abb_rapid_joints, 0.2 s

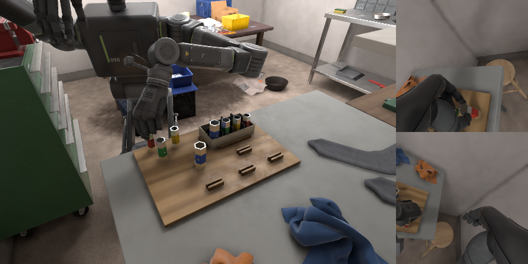R joints 143 21 -84 99 -84 97 -101, 437 -15 337, 0 0 -100, 100 0 0, 96, tips 15 -12 123, 21 106 124, 4 106 125, -13 107 122, -28 104 102. L joints 89 46 -70 119 62 -78 46, 504 120 75, 0 0 -100, -91 41 0, 7, tips 15 -30 124, 16 -60 125, 7 -44 71, -10 -40 63, -21 -40 57. Torso joints 172. Camera 1013 225 467, -79 5 -61, 8 100 -2
T_ROB_R: MoveAbsJ [142.9,20.9,-84.1,98.8,-83.5,97.0,-101.4], vmax, fine, tool0;
T_ROB_R: g_MoveTo 96.0;
T_ROB_R: Set_thumb [14.9,-12.0,123.1];
T_ROB_R: Set_index [21.1,105.6,124.2];
T_ROB_R: Set_middle [3.9,106.3,125.3];
T_ROB_R: Set_ring [-12.6,106.7,121.6];
T_ROB_R: Set_little [-28.2,104.3,102.2];
T_ROB_L: MoveAbsJ [88.6,46.4,-70.0,118.6,61.9,-77.7,45.9], vmax, fine, tool0;
T_ROB_L: g_MoveTo 6.9;
T_ROB_L: Set_thumb [15.1,-30.1,123.8];
T_ROB_L: Set_index [15.7,-60.1,125.2];
T_ROB_L: Set_middle [6.5,-43.8,70.9];
T_ROB_L: Set_ring [-9.7,-40.4,63.0];
T_ROB_L: Set_little [-20.7,-39.8,56.6];
Set_torso [171.6];

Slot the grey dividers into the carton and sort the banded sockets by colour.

T_ROB_R: MoveAbsJ [143.1,20.9,-84.0,98.7,-83.5,97.1,-101.5], vmax, fine, tool0;
T_ROB_L: MoveAbsJ [92.2,46.3,-69.5,118.2,65.4,-79.3,45.6], vmax, fine, tool0;
T_ROB_L: g_MoveTo 0.0;
T_ROB_L: Set_thumb [15.8,-40.8,120.7];
T_ROB_L: Set_index [16.9,-50.3,122.1];
T_ROB_L: Set_middle [6.5,-43.7,68.5];
T_ROB_L: Set_ring [-9.7,-40.4,60.6];
T_ROB_L: Set_little [-20.7,-39.8,54.7];
